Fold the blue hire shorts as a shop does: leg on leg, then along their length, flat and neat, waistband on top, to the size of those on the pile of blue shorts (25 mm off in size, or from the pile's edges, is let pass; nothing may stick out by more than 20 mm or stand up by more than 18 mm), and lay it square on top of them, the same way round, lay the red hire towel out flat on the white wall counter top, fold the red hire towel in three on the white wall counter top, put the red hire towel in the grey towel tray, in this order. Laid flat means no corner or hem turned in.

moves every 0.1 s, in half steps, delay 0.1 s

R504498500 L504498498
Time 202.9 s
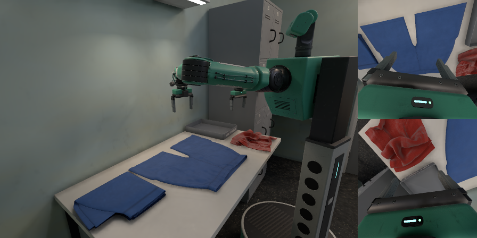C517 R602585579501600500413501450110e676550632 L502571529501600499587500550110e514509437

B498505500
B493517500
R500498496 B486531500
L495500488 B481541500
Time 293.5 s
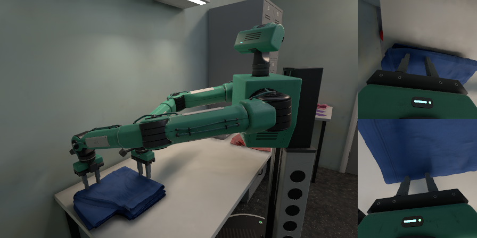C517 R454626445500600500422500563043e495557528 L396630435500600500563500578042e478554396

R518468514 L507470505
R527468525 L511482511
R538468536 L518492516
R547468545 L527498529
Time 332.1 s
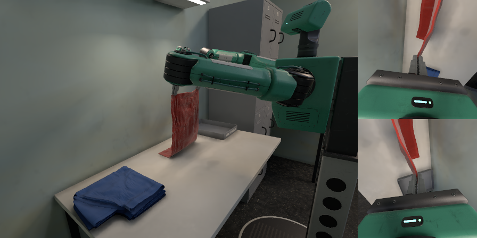C517 R529544560476595520426469560004e620501600 L490544514476595520573531440003e500505411

hold
hold
hold
hold
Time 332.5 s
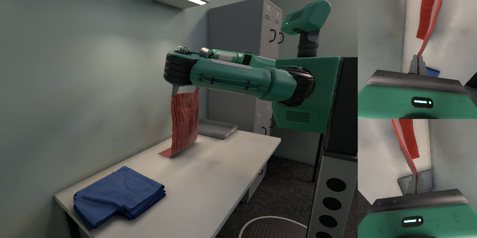C517 R529544560476595520426469560004e620501600 L490544514476595520573531440003e500505411

hold
hold
hold
hold
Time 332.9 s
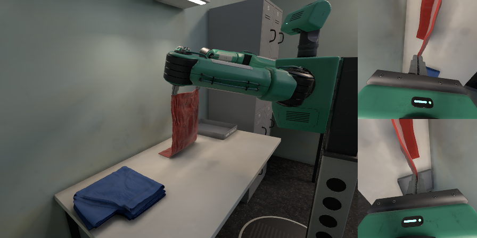C517 R529544560476595520426469560004e620501600 L490544514476595520573531440003e500505411

hold
hold
hold
hold
hold
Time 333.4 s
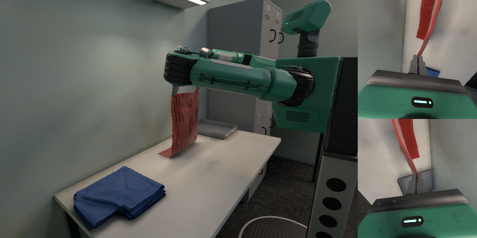C517 R529544560476595520426469560004e620501600 L490544514476595520573531440003e500505411

hold
hold
R511508493 L511508493498500498500e500498500
R521520486498500498500 L520520484498500496500
R528528479498500496500 L528528479498500496500
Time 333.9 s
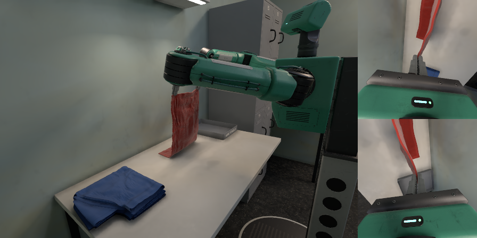C517 R529544560476595520427469561004e620501601 L491545513476595519574531440003e500504410

R530530475496500496500 L532532477496500496500
R531536473496500496500 L533536472495500494500
R535540472495500494500 L533538472495500494500
R539542470495500494500 L537542470495500494500
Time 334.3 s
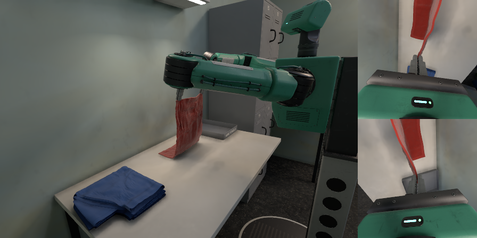C517 R535551555479596517426473561004e621504602 L497552508479596517574527439003e500507406

R541544470495500494500e505514506 L539544468495500494500
R541546468495500494500e503520506 L541546468495500494500
R541546468495500494500e501526506 L541546468495500494500
R539546468495500494500e498526504 L539546468495500494500
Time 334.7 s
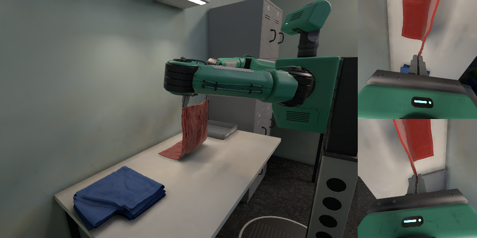C517 R544563547483598514425479562004e622510604 L506563501483598514575522438003e500512401

R539546468495500494500e498526504 L539546468493500495500
R539546468495500494500e498528504 L539546468493500495500
R537544470496500496500e498524502 L537542472495500494500
R535540472496500496500 L535540472497500494500
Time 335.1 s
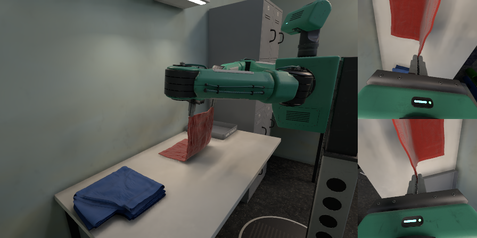C517 R551572542487599511424483563004e621513604 L513572495486598511576517437003e500515399

R535540472496500496500 L535540472497500494500
R534540474497500494500 L535542472496500496500e501512494
R533542472497500494500 L534542474496500496500
R533542472496500496500 L534540474495500494500
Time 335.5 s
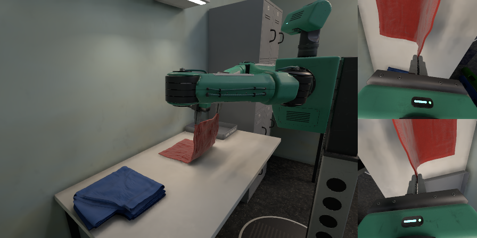C517 R558581536490599509424487563004e621518605 L520582489490599508577513437003e500519396

R533540472496500496500 L533540472495500494500
R535542472496500496500 L535542472496500496500
R533542472496500496500 L534542474498500496500
R534542474496500496500e494524497 L534540474498500496500e500514496
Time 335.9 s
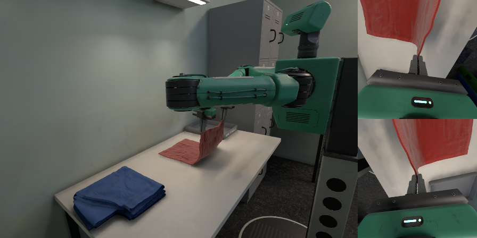C517 R565590530493600506423491563004e620525604 L527591483493600505577509437003e500523394

R534540474498500496500 L532540475498500496500e500516496
R534540474498500496500 L534540474496500496500e502524496
R532540477498500496500 L532540475498500496500e504528496
R530538477 L530536477e504522496
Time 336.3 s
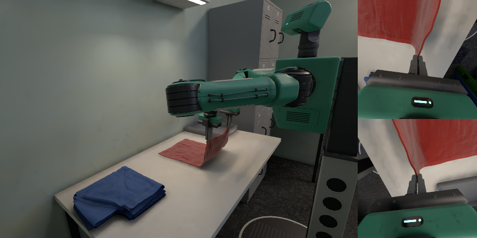C517 R572599525496600504423494564004e618530603 L534600478496600503577506437003e501527392

R530538475498500498500 L530536477498500498500e502522498
R528536477 L528536477e502522500
R528532479 L528534479e502520498
R528532479 L528532479e502518496
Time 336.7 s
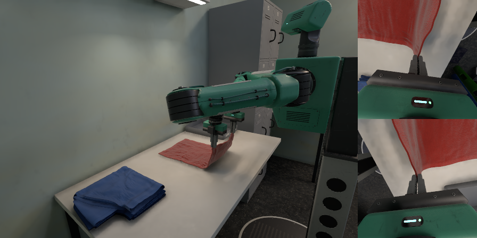C517 R579609519497600502423496564004e617537601 L540610472497600502577504437003e501533391

R526532479 L528530479
R526532479 L526530481
R526532479500500502500 L524532481500500500500
R526532481 L524530481
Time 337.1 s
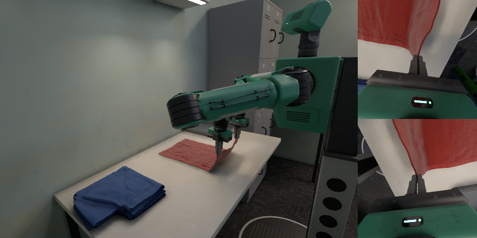C517 R583615515497600502423496564004e615542600 L545616469497600502577504437003e502536390

R524530481502500502500 L524530481502500502500
R524528481502500502500 L524528481
R522526482 L524526481502500502500
R522526484502500502500 L522526484502500502500
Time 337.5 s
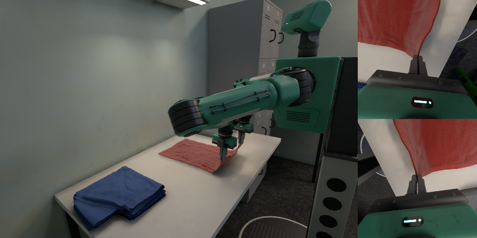C517 R588622511496600504423494563004e614548597 L550623465496600503577505437003e503541389

R521524486502500504500 L521524486502500502500
R519522486 L519522486502500504500
R519522486502500502500 L519520488
R517520486502500504500 L517520488502500504500
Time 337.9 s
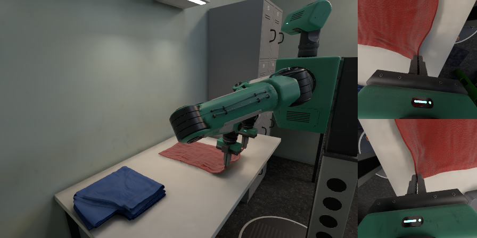C517 R592627508494600505423492563004e613554594 L554628461494600505577508437003e504546387

R517520488503500506500 L517520488502500504500
R517520490505500506500 L517520488502500504500
R517520488505500506500 L515518490505500506500
R515518488505500506500 L515516488505500506500e504512500
